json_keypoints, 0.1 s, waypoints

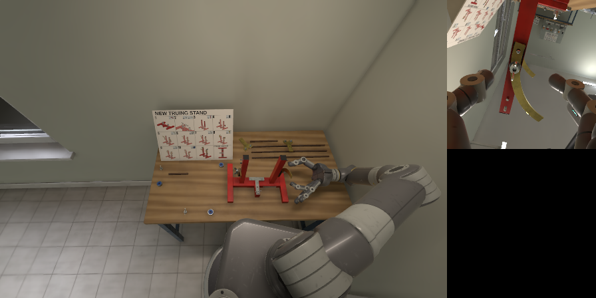R 481 -69 145, -18 98 -1, -97 -18 -18, 75, tips 0 -50 176, 30 124 158, 0 48 178, -30 125 157. Base. Camera 9 172 982, 54 12 -83, 22 -98 0
{"arm": {"points": [503.0, -187.1, 146.6, 526.6, -60.5, 153.7, 435.1, -77.8, 136.8], "thumb": [0.0, -49.9, 175.7], "index": [30.3, 123.9, 157.8], "middle": [0.0, 48.1, 177.7], "ring": [-30.3, 124.7, 156.9]}, "base": [0.0, 0.0, 0.000]}

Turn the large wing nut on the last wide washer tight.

{"arm": {"points": [496.2, -184.5, 147.1, 518.5, -57.7, 150.7, 427.0, -76.0, 142.2], "thumb": [0.0, -50.1, 175.4], "index": [30.3, 123.8, 157.5], "middle": [0.0, 48.0, 177.8], "ring": [-30.3, 124.3, 157.0]}, "base": [0.1, 0.0, 0.000]}
